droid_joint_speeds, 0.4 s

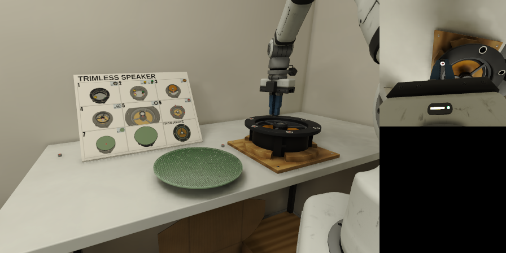R joints 67 42 83 0 56 45, 301 -570 114, -1 1 -100, -93 37 1, 10. Torso joints 495. Camera 174 239 276, 51 -82 -27, -85 -52 -2

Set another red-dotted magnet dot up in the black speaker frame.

[0.00, 0.02, 0.01, 0.00, -0.03, 0.00, 1.00, 0.000]
